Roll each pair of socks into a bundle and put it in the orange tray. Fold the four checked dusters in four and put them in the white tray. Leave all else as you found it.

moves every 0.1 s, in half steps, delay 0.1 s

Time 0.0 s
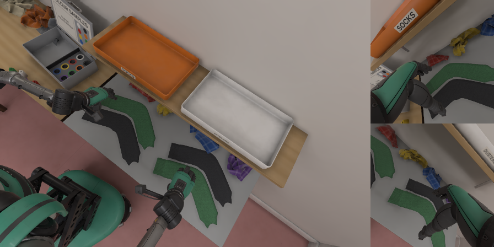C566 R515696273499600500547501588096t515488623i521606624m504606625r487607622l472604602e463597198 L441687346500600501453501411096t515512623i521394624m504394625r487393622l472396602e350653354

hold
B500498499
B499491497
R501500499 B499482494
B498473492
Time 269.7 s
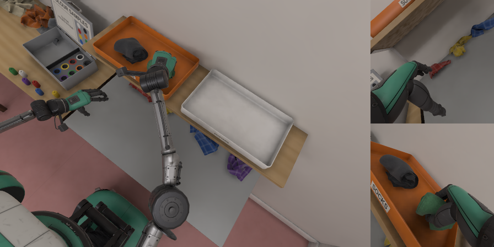C566 R496654371504595531513469594016t515528625i521559626m504560625r487555622l473556609e506638253 L423713361533591526429542443096t515512623i521396625m504393625r487393622l472396602e321677285

R500510500
R500510500
R500508500498502501500
hold
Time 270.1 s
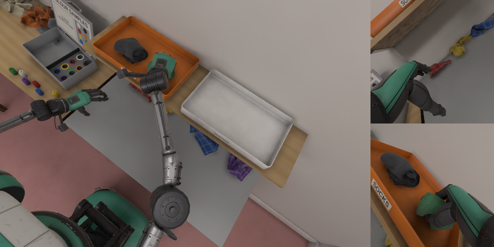C566 R496656371504595531514469594016t515529625i521559626m504560625r487555622l473556609e507639253 L423713361533591526429542443096t515512623i521396625m504393625r487393622l472396602e321677285

R500498500500500500500
Rr500498500
hold
Rl500499500
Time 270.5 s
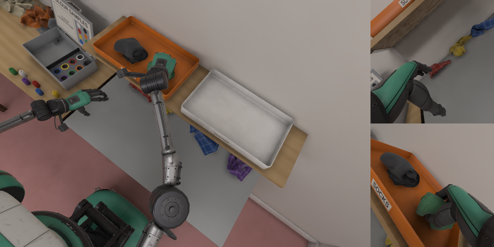C566 R496656371504595531514469594016t514529625i521559626m504560625r487554622l473555609e507639253 L423713361533591526429542443096t515512623i521396625m504393625r487393622l472396602e321677285

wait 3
R502498499t500496501i500507502m500509502r499509502l498509502
R502496499t500477502i500528503m500524503r499525504l496528502
R499496498t501465499i500540499m500537500r499546499l499541496
R499498498t501464497i500535496m500529499r501538497l501531495
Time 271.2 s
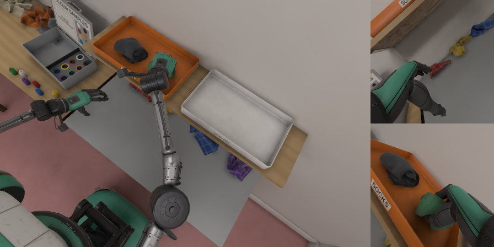C566 R496655371504595531514469594031t514524626i521570629m504570627r486565625l470566611e507639253 L423713361533591526429542443096t515512623i521396625m504393625r487393622l472396602e321677285

R500504500t501467494m500521498r502522496
R501506502t501473492m500510498r501509498l502510495
Rt501480493i500502499
R500504500t500488495
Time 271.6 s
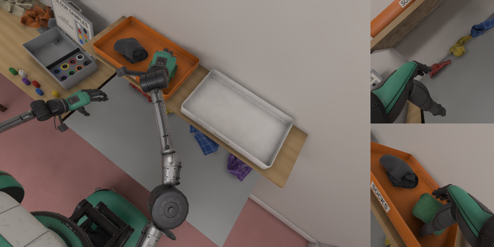C566 R496654371504595530514469594096t515488623i521604625m504603626r487603622l471599605e506638253 L423713361533591526429542443096t515512623i521396625m504393625r487393622l472396602e321677285

Rt500494497
R500500500t500498499
R500498500t500501500
R498496501t499503502
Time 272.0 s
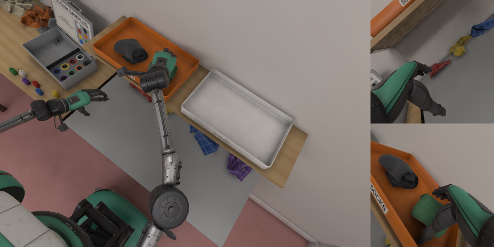C566 R496654371504595530514470594096t516479619i521604625m504604625r487605622l472603603e506638253 L423713361533591526429542443096t515512623i521396625m504393625r487393622l472396602e321677285

Rt499505502
R500496500t499507503
R499496498t500507503
R499496498t500506502
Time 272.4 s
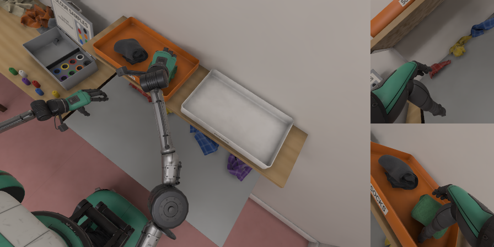C566 R496654371504595531514469594096t515483621i521604625m504604625r487605622l472603603e506638253 L423713361533591526429542443096t515512623i521396625m504393625r487393622l472396602e321677285

R500496500
R500496500
R500496500
R500496500e498486501
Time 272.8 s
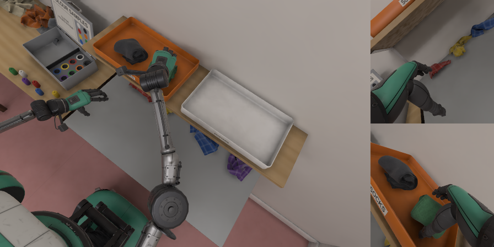C566 R496653371504595531514469594096t515489623i521604625m504604625r487605622l472603603e506638253 L423713361533591526429542443096t515512623i521396625m504393625r487393622l472396602e321677285

R500496500e501484494
R502496499
R500496497
hold
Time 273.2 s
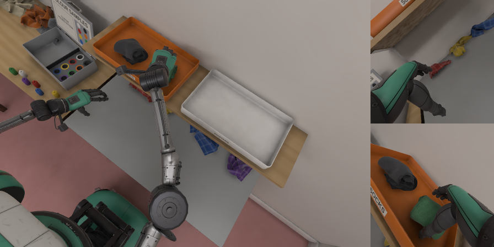C566 R496652371504595531514469594096t515489623i521604625m504604625r487605622l472603603e506636252 L423713361533591526429542443096t515512623i521396625m504393625r487393622l472396602e321677285

R500496500
hold
R500496500
hold
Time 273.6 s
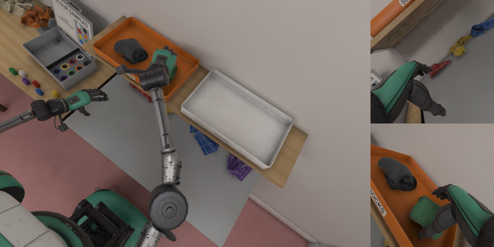C566 R496652371504595531514469594096t515489623i521604625m504604625r487605622l472603603e506635252 L423713361533591526429542443096t515512623i521396625m504393625r487393622l472396602e321677285

hold
hold
R499486498
R498472497e493476500
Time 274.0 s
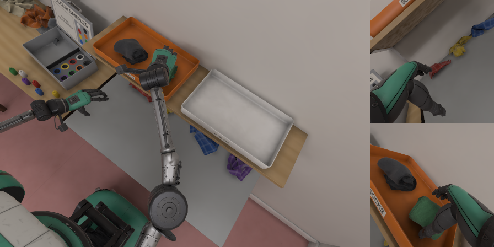C566 R496651371504595531514469594096t515489623i521604625m504604625r487605622l472603603e505635252 L423713361533591526429542443096t515512623i521396625m504393625r487393622l472396602e321677285

R498458497e486460500
R499450496e483458500
R498446490500500497500e489462491
R497450482502500499500e502468489
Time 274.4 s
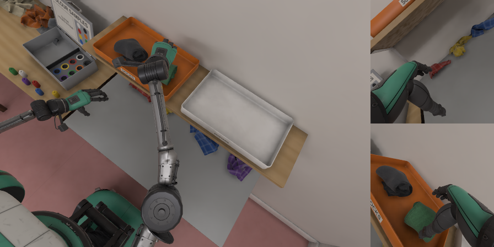C566 R495642370504595531514469594096t515489623i521604625m504604625r487605622l472603603e503628252 L423713361533591526429542443096t515512623i521396625m504393625r487393622l472396602e321677285

R497454475503502500500
R499460471504504499500
R499462474504504499500
R498472480
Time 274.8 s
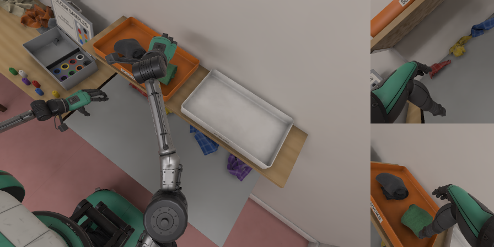C566 R495632365506594533515466593096t515489623i521604625m504604625r487605622l472604603e506623248 L423713361533591526429542443096t515512623i521396625m504393625r487393622l472396602e321677285

R496484488
R498494497500500500500
hold
hold
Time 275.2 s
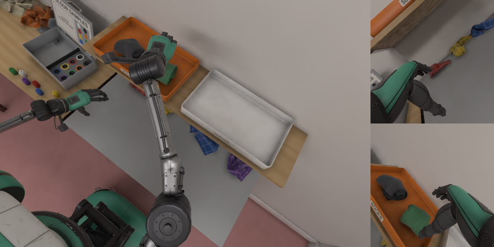C566 R494629363506594533516466593096t515489623i521604625m504604625r487605622l472604603e507621246 L423713361533591526429542443096t515512623i521396625m504393625r487393622l472396602e321677285

hold
hold
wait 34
R494500477500502500500t500503501i500498501m500498500 L506498498t500496501i500501500m500501500r500501500l500501500
R488502452500504500500t500511501i500490501m500493500r500494500l500496502 L514498495498502501500t500487502i500506501m500507500r500507500l500505503
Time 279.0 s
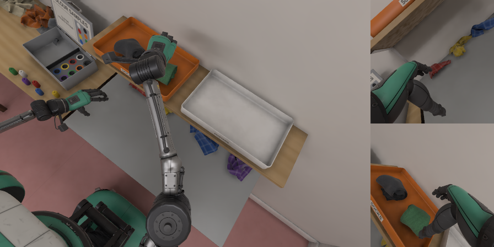C566 R494630363506594533516466593096t515489623i521604625m504604625r487605622l472604603e507621246 L423713361533591526429542443096t515512623i521396625m504393625r487393622l472396602e321677285

R487502429500504500500t500515501i500486501m500487500r500489500l500492504 L520498491497504502500t500482502i500511500m500512500r500512500l500508504
R482502415500504500500t500513500m500487500r500489500e556484441 L524498488498504504500t500485501m500512500r500511500
R480502409500506500500t500511500i500491499m500487500r500489500 L525498490t500488500i501504498m500512500r500511500l500507503
R479502410t500512500i500490500m500488501r500489500l500494503 L525498490498502501500t500488500i501506499m500512500r500511500l500506503
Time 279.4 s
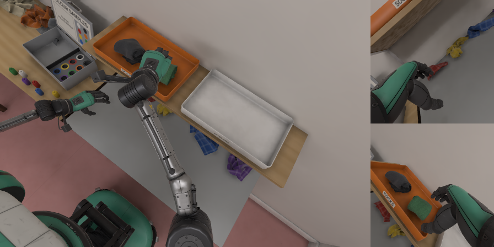C566 R491630347508594534519465592070t515505624i521590626m504590625r487594622l472596606e518619237 L428713359531592524427540444072t515494625i521409626m504406625r487405622l472404606e323676289

R482506412498504501500t500514500i500489500m500488500r500489500l500490503 L525500490497504502500t500487500i500511500m500512500r500511500l500510503
R489512415498506501500t500512500i500488500m500488500r500488500l500485502 L526500492498504504500t500489500i500512500m500512500r500511500l500514502
R504524419496506501500t500502500i500498500m500499500r500491500l500487501e535500446 L529500492498504504500t500498500i500512500m500512500r500512500l500513500
R519534426494506502500t501515497i500491499m500495499r500491500l500489500e536506443 L532500490498504504500t500498500i500510500m500505500r500510500l500510499
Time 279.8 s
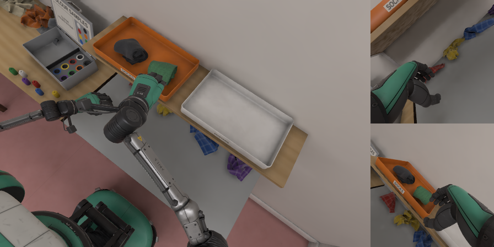C566 R487632328509594534523465591041t515520625i521576626m504575625r487579622l472582609e527618225 L433713357530593522425537446044t515480625i521420625m504421625r487420622l472418610e325675293

R528542429492506503500t500501500i500496500m500496500r500497500l501500500e534514444 L534500489498506504500t500498500i500505500m500505500l500503500
R535550431492508503500i500498500m500499500r500497500l500497500 L536502489497506502500i500503500l500503500
R537550435492508503500t501513497i500491498m500495499l500497500 L536502492497504502500t501497499i500502500m500502500
R537550435493506500500t500499500i500499500m500498500 L535502490497504502500t501488497i500508499m500504499
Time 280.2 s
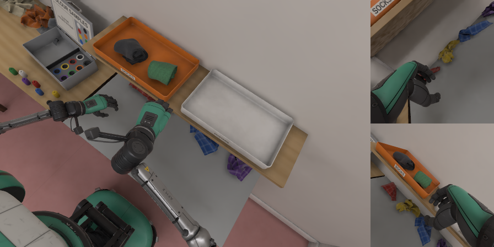C566 R494642313509595530529469591035t515523624i521572625m504573625r487573622l472576610e535621212 L440714355528594519422534448035t515479625i521428625m504428625r487428622l472425609e330678298

R537554438493506500500 L534502489498504504500t500499500i500501500m500501500
R538556442494506502500m500501501 L535502488498504504500t500503501i500498500
R540562452494506502500i500502500e517528444 L535502488500506503500
R542568466496506501500e514532451 L535502488500506503500
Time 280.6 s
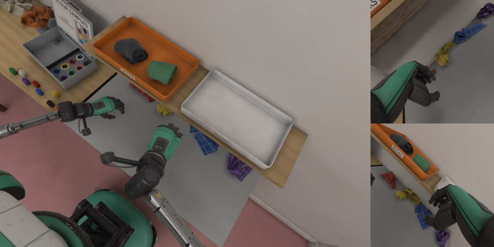C566 R502654299509596525533473590033t515523624i521571625m504571625r487572622l472574610e540628199 L448715352526595516419531450032t515476624i521429625m504429625r487428622l472426609e336684301

R542572473496506501500e513536456 L534502486497504502500
R544578476497504502500e509538457 L534504486497504502500
R546576478497504502500e505534458 L534502486500506503500
R546580478496504501500e504534461 L536504485500506503500
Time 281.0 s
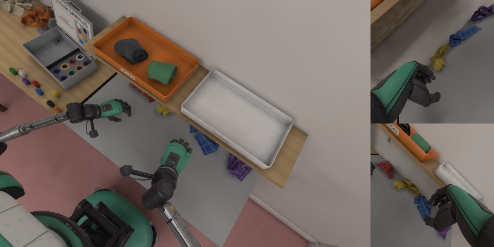C566 R511671293509597522537476590034t515523624i521571625m504571626r487572622l472574610e543635188 L455715349524596514417528452034t515478625i521428625m504429625r487428622l472426609e343688303

R545574481497506500500 L535500488498504501500
R545576481498506501500 L534504486498504501500
R544576479498504501500 L534502486500506503500
R544576479498504501500 L536502485498506504500
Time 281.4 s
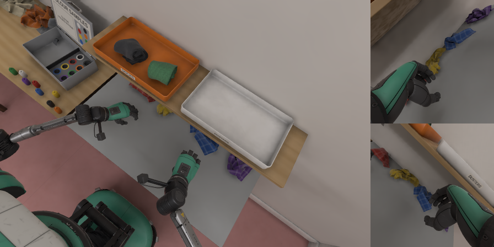C566 R521687288509598520540478589034t515523624i521571625m504571626r487572622l472574610e543643180 L463716346523596512414526455034t515478625i521428625m504429625r487428622l472426609e351693305

R547574487498504501500 L543504485
R552572498497504500500 L550506484498504501500
R557568509 L559508483500504503500
R560564519 L566510483500504503500
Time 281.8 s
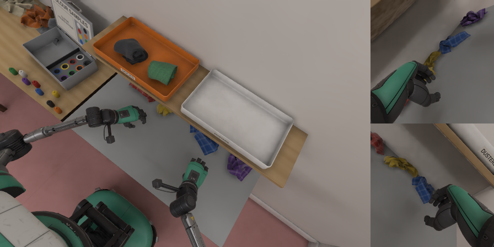C566 R531704286509598518543480588034t515523624i521571625m504571626r487572622l472574610e543649175 L473718342521597510412524458034t515478625i521428625m504429625r487428622l472426609e360696306

R562560525e503508522 L571510482
R560558526 L571510482498502501500
R552548522 L560510485500502503500
R539538517 L545506488500502503500
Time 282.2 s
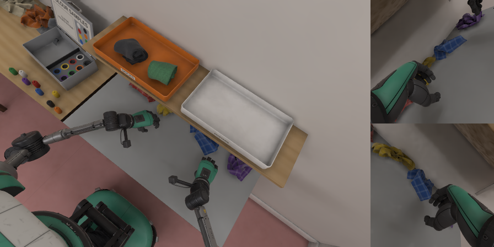C566 R545717291509598518543480588034t515523624i521571625m504571626r487572622l472574610e544651179 L488720338520598509411522460034t515478625i521428625m504429625r487428622l472426609e375700307

R521520509 L524502493
hold
hold
hold
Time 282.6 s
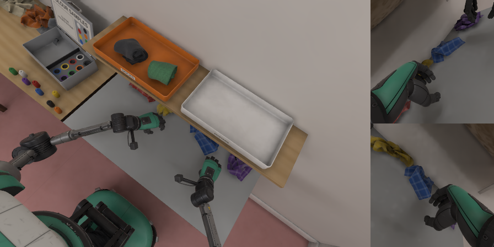C566 R549721293509598518543480588034t515523624i521571625m504571626r487572622l472574610e544653182 L492721337519598509411521460034t515478625i521428625m504429625r487428622l472426609e381700307

hold
hold
R503502505500494500500t500504500i500496500m500496500r500496500l500496500 L512502504t500496500i500504500m500503500r500504500l500504500
R507504510498488501500t501510498i500495499m500497499 L526504506499498498500t501489497i500505499
R510506515498484501500t500501500i500499500m500498500r500498500l500499500 L541508506500496497500t500498500i500501500m500502500l500502500
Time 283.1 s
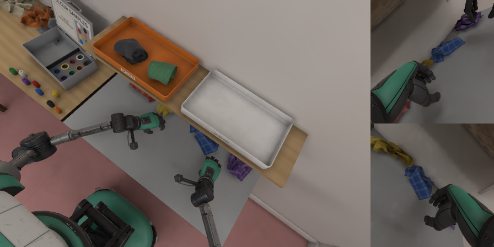C566 R549721293509598518542479589032t515523624i521571625m504571626r487571622l472573610e544653182 L493721337519598509411521460032t515477625i521429625m504430625r487429622l472427609e382700307

R513506518497482500500t500505499i500497499m500498499r500499500l500499500 L549510507502496499500t500494499i500502500m500501500l500501500
R511506519497480500500t501517495i499491498m500494498r500499500 L551510510502496499500t501484495i500509498m500504498
R511508519497478502500t500501500i499500500m500499500 L551512510500494497500t500499500i500501500m500501500
R512506521497478502500t501508498i500496500m500497500 L550510509500494497500t499507502
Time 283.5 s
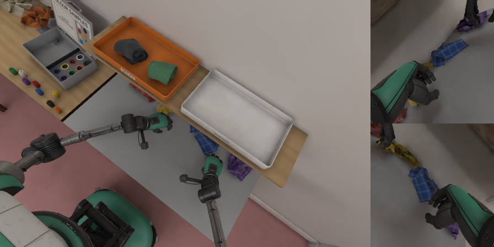C566 R551723297506598517529482594018t516533622i521565624m504566624r487568622l472570610e544652185 L503723339519598509412522458018t516467623i521435625m504433625r487432622l472430609e392700306

R514506520497480500500t499489503i501505501m500503501e500482532 L550510509502496499500
R513506518497480500500i501503501 L553510509502496499500
R513508518497478500500i500504501 L553510509500494497500
R512508521497478500500 L550510509500494497500
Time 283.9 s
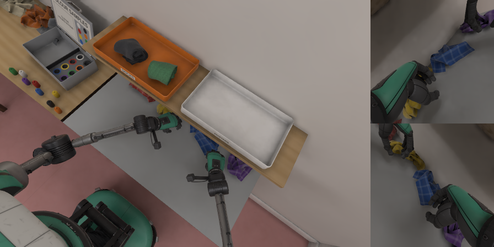C566 R554725301503599516514484598021t515530623i521566625m504567625r487568622l472570610e544648192 L515726341520597510414523455025t515473624i521433625m504433625r487432622l472430609e403699304

R510510525496480501500 L549512510502494499500
R503512532496482501500 L550512512502496499500
R499516540496484501500 L551512513502496499500
R496518547494486499500 L551514513
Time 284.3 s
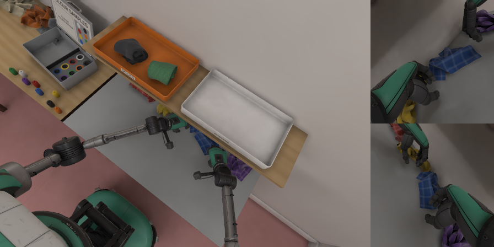C566 R556727307500599513499487599025t515527624i521567625m504568625r487568622l472570610e544652199 L526728344521597511416524451025t515473625i521433625m504433625r487432622l472430609e414695302

R494520548494486499500 L548514513502498499500e555456491
R494524543494488499500 L542518512500496500500e550450492
R494528533494490499500 L534522510e546454490
R495532521 L521526505e532470487
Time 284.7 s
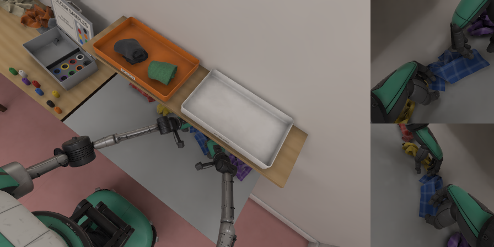C566 R555732317498600509489491599026t515527624i521567625m504568625r487568622l472570610e540658212 L536732346520597512417524449025t515473625i521433625m504433625r487432622l472430609e427685299

R499528508 L510522503e516484489
R500514503 L501512502e507494495
L499504498
hold
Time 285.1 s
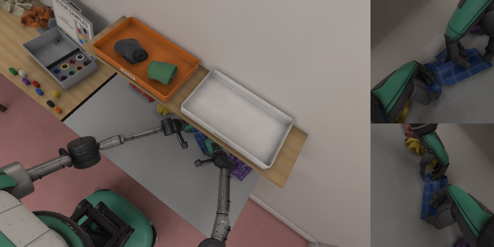C566 R554737319498600507487493599026t515527624i521567625m504568625r487568622l472570610e537663217 L539736347520597512417524449025t515473625i521433625m504433625r487432622l472430609e432681297

hold
hold
R502502499 L500502500
R500506500 L500506500
R499508498 L500508500
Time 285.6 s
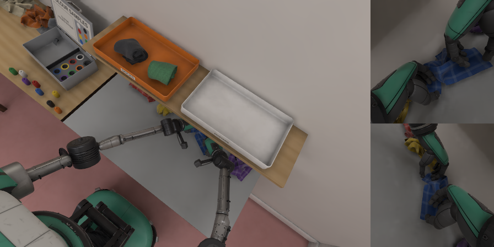C566 R555738319499600507487493599026t515527624i521567625m504568625r487568622l472570610e537663217 L539737347520597512417524449025t515473625i521433625m504433625r487432622l472430609e432681297

R499510498 L500508500e500492500
R500510500 L499508498e500494503
R498510501 L498510501e502496499
R500498500 L500498500
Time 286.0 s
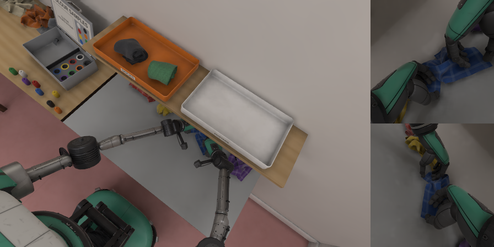C566 R554739319499600507487493599026t515527624i521567625m504568625r487568622l472570610e537664218 L539738347520597512417524449025t515473625i521433625m504433625r487432622l472430609e433680297

hold
hold
hold
hold
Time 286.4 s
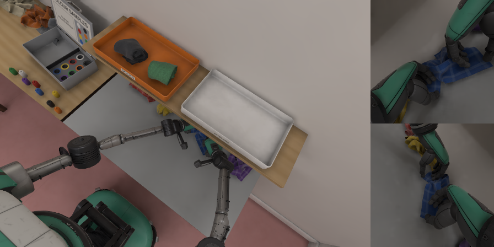C566 R555740319499600507487493599026t515527624i521567625m504568625r487568622l472570610e537664217 L539738347520597512417524449025t515473625i521433625m504433625r487432622l472430609e433680297

hold
L498500501
R498502501 L498502501
R498504501 L500502500
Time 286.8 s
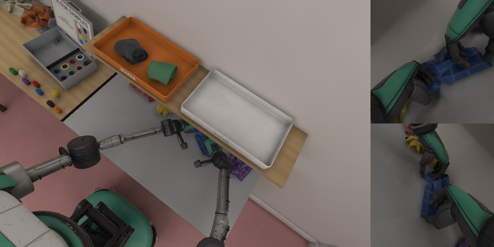C566 R555740319499600507487493599026t515527624i521567625m504568625r487568622l472570610e537664217 L539738347520597512417524449025t515473625i521433625m504433625r487432622l472430609e432680297

R500504500 L500504500
R500504500
R500504500
R500506500 Lt501501500
Rt500499500
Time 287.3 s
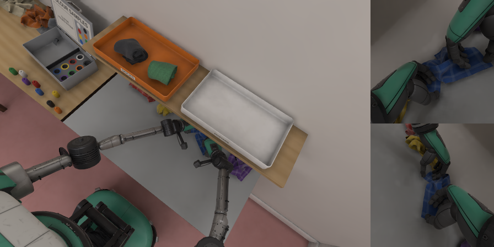C566 R554740319499600507487492599026t515527624i521567625m504568625r487568622l472570610e537665218 L539738347520597512417524449025t515473624i521433625m504433625r487432622l472430609e433680297

hold
Rt500499501
hold
Rt500500501i500498500m500498500r500497500l500497500 Lt500499500i500501500m500502500r500503500l500502500
Rt500505500i500495500m500496500r500494500l500495500 L500506500500498503500t500496500i500504500m500505500r500506500l500505500
Rm500496500l500494500 L499506498496498505500r500506500l500505500
Rt500505500i500495500m500496500r500494500l500494500 L499506498494500509500t500496500i500504500m500505500r500506500l501505500
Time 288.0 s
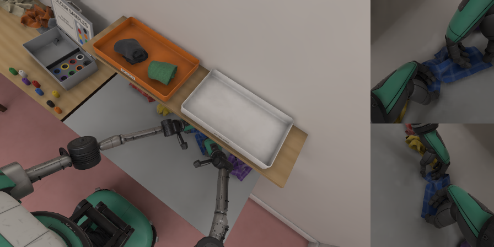C566 R554740319499600507487493599021t515529625i521564625m504565625r487564622l472566610e537665218 L539738347519597512417523448020t515471624i521435625m504436625r487436622l472433609e433679297

Rt500504500i500495500m500496500r500494500l500494500 L502506499494500509500t500497500i500504500m500505500r500506500l501505500
Rt500504500i500495500m500496500r500494500l500494500 L500508497494500509500t500497500i500504500m500505500r500506500l500505500
Rt500504500i500495500m500496500r500494500l500494500 L498508497t500497500i500504500m500505500r500506500l500505500
Rt500504500i500495500m500496500r500494500l501494500 L498506497500500503500t501497500i500504500m500505500r500506499l500505500
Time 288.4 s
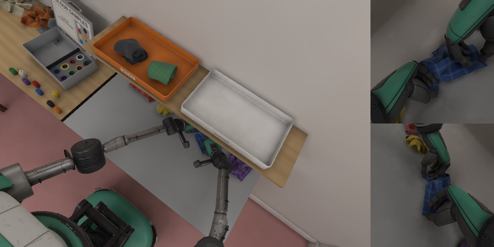C566 R554740319499600507487493599010t515534624i521558625m504560625r487557622l472559610e537665218 L538739347513599508416515447010t514466624i521440625m504442625r487443622l472439609e440673292

R501504502t500504500i500495500m500496500r500494500l501494499 Lt501498501i500504500m500505500r500506499l500505500
Rt500504500i500494500m500495500r500494499l500494499 Lt501498501i500504500m500505500r500506500l500505500
Rt500504500i500494499m500495500r500495499l500495500 Lt501497500i500504500m500505500r500505500l500505500
Rt500504500i500494498m500495500 Lt501495500i500505500m500505500l500505500e514486488
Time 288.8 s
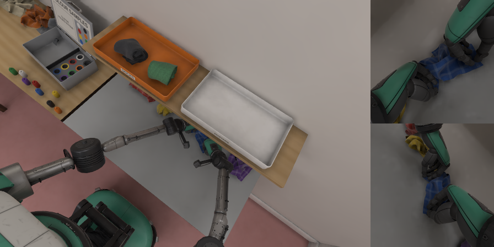C566 R554741319499600507487493599001t515539624i521553626m504556625r487550622l472552609e537665218 L538739346512599508416515448003t514464624i521444625m504448625r487450622l472445609e439674293

R499500498t500505500m500495500 L500496507500500497500t501495500i500505500m500504500l500505500e496500505
R495496493503500500500t500506500i500496499m500495500 L493492505502500496500i500505500e452532543
R493492490504502499500m500495500 L483492497504500495500t500494500i500505499e430542561
R491484487507502500500t501508498i499496499m500498499 L472492485503500493500t500493499e425536557
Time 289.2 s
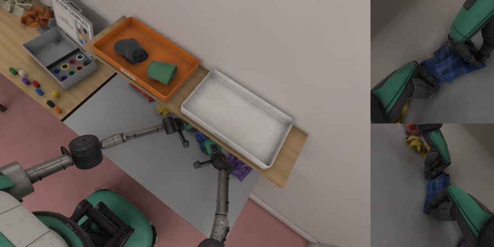C566 R554740319498600508487492599000t514541625i522551626m504550626r487547621l472549610e537664217 L538738347514599509417517448000t515460625i521449626m504452626r487453621l472451609e436676296

R487476478510504500500t503526489i498487494m501493496 L464480484505500489500t500493499
R482478471510506500500t506543478i497477489m501487493 L456480479506502491500t502483493i499510496m500506497
R479480471508508501500t507546473i496473486m501485492 L453480479504502492500t501498499i499500500m500498499r500496500l500498500
R477484470506508501500t501499500i499499499m499501499r500504500l500502500 L453484479l500496500
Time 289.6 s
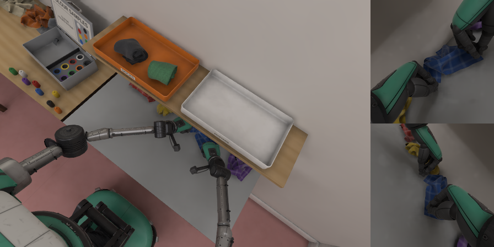C566 R551736314499599515491485598000t514548624i522551626m505550626r487547621l473549610e541660208 L529735344520597513418524449000t514457625i522450626m503452626r487453621l472451609e418683308

R477484470506508501500t501495501l500504500 L452486480500504497500
R478486472506508501500e508460470 L452486480t502487495i499506497m500502498
R478486469506510501500t503513494i499490496m501496497e507466471 L452486480t502488496
R475486468507508503500t503518492i499488496m501495498e506486459 L453486479502502499500t501490497i500505498m500502499
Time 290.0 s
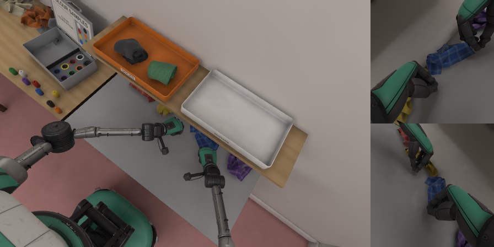C566 R546733309500598519496481598000t514544625i521552626m504551625r487551621l473552609e543653201 L520733340522597513417526450000t514458625i521449626m504450625r487449621l472448609e404687313

R475488468507508503500t503515493i499490496e504510451 L455488478502504499500t501496499i500504499m500501500
R475490468506508501500t502507497i499494498m500497499e503522452 L456490475t501497499i500503499
R476488466504508499500t501499500i500498500m499499500e500520448 L456488472t501498499i500503499m501501500
R475488464503508500500 L459488470i500502499
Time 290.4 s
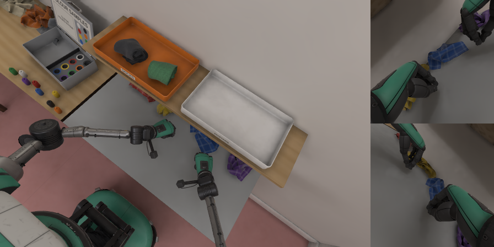C566 R541730301501597524503476597000t514545624i521552626m504550625r487551621l472553610e544653191 L509730334523596514417527452000t514457625i522448626m504450625r487449621l472447609e393689315

R475486464503508500500i500498499 L461486469500500500500
R473488465502508499500t501500499m500500499 L460488467t501496498i499503499
R473488465502508499500i500501500 L461486466
R477490467503506500500t501501499 L464488469t500495498
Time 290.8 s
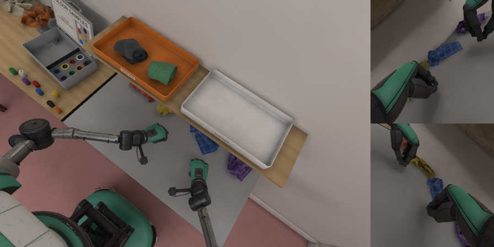C566 R535727294503596526509474596000t513542624i521549625m503550625r487551621l472553610e543657180 L500727327524596514417527452000t515458624i522448626m504450625r487449621l472447609e383690316

R480492472501506502500t501504499i500501500m501500500 L470490475
R486494480501504502500t501505499m501499500 L480494482
hold
R499500498500500500500t501504499i501501500 L499500498i500503499
